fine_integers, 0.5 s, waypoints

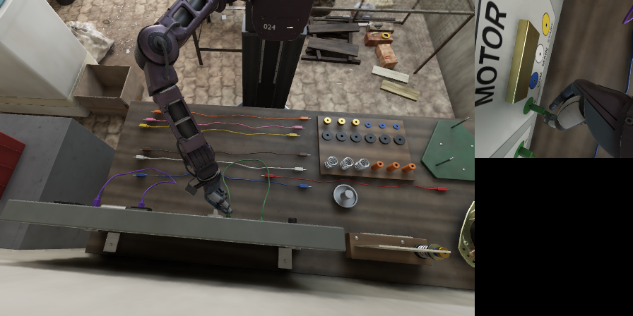R 661 -120 64, 57 71 -41, 0 -50 -87, 5, tips 13 27 105, 13 52 105, 6 37 62, -8 34 56, -18 33 50. Base. Camera 750 -63 739, -36 -6 -93, -9 100 -3
66074,-12004,6370,-20191,3624,-6338,454,1267,2716,10465,1316,5167,10523,552,3693,6249,-837,3372,5561,-1777,3277,4954,0,0,0

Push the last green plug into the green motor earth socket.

66268,-11843,6419,-20192,3621,-6338,17,1270,3510,10467,1387,4527,10525,550,3686,6252,-841,3349,5591,-1778,3279,4988,-3,6,5
